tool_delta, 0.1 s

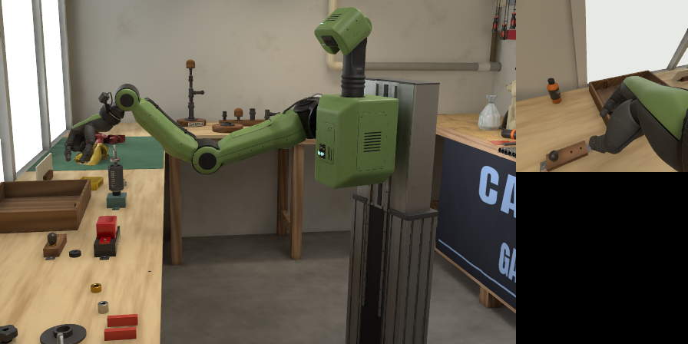R -506 324 1580, -23 88 -41, -87 1 49, 23, tips 15 21 124, 15 73 125, 7 44 74, -10 40 66. Base. Camera 565, 0 22 98, 100 -1 0

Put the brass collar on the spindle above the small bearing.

R521470538505500491501t500500500i499500500r500500500 B500500500
